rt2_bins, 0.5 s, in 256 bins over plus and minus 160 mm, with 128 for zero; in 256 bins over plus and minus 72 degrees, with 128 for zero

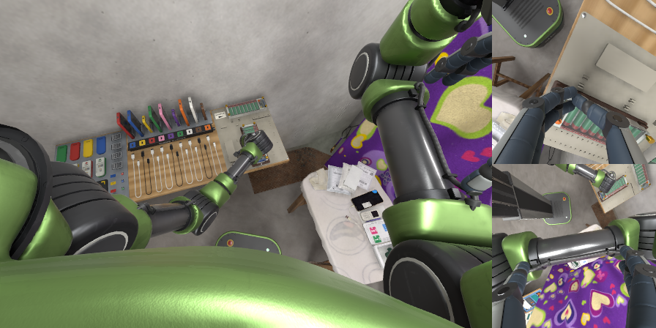R 269 -207 1622, 0 0 -100, 100 0 0, 126, tips 0 -75 146, 12 74 147, -12 74 147. L 533 71 919, 1 -1 -100, 68 74 0, 0, tips 0 6 145, 12 -4 146, -12 -5 146. Base. Head 10 66. Camera 91 10 1814, 40 7 -91, 17 -99 0

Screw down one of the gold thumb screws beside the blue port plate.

0 128 128 128 128 128 128 0 128 128 128 128 128 128 128 128 128 127 124 128 128 129 200 228 128 136 129 128 118 130 128 119 129 128 128 128 128 128
